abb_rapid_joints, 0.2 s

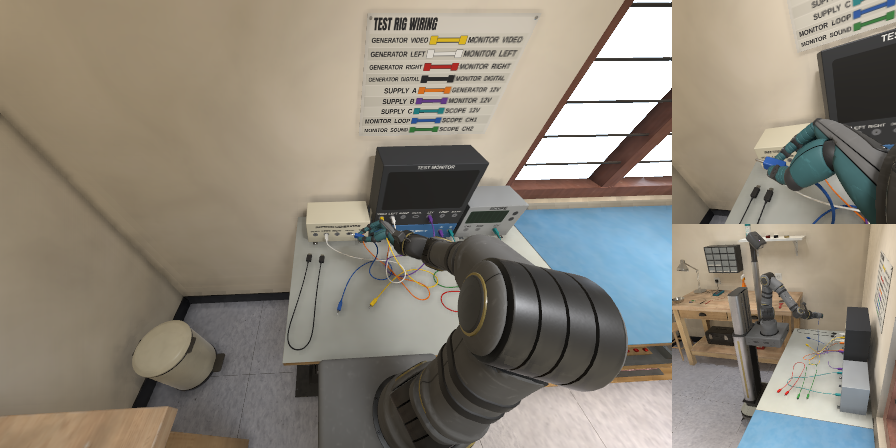R joints 69 0 50 137 -83 -52 118, 449 58 238, 16 86 -49, 98 -18 0, 1, tips 13 29 104, 14 48 105, 6 38 53. Torso joints 563. Base. Head -3 45. Camera 20 154 718, 71 -4 -71, -5 -100 0
MoveAbsJ [69.1,0.3,49.6,137.2,-83.5,-51.7,118.1], vmax, fine, tool0;
g_MoveTo 1.3;
Set_thumb [13.5,29.0,103.9];
Set_index [13.6,47.8,105.1];
Set_middle [5.7,37.9,53.0];
Set_torso [562.8];
Set_base [0.0,0.0,0.0];
Set_head [-3.0,44.9];

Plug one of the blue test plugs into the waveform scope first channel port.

MoveAbsJ [71.7,2.8,45.1,137.5,-79.1,-45.8,113.6], vmax, fine, tool0;
g_MoveTo 0.0;
Set_thumb [15.5,45.8,97.8];
Set_index [17.1,31.0,97.9];
Set_middle [5.7,38.0,53.0];
Set_base [0.0,0.1,0.0];
Set_head [-3.2,44.9];
